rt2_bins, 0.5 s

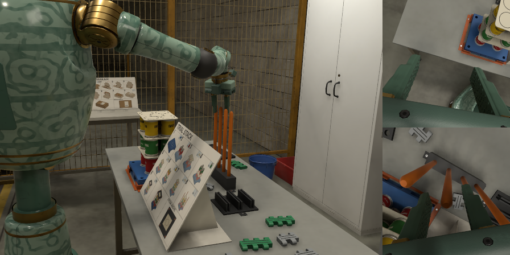R 534 -482 292, 15 -5 -99, -28 -96 0, 40. L 531 121 481, 34 -45 -83, -80 -60 0, 66. Base. Camera -891 -700 563, 95 23 -23, 23 -97 1

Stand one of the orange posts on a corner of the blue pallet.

0 128 128 122 128 128 128 162 128 128 128 128 128 128 101 128 128 128
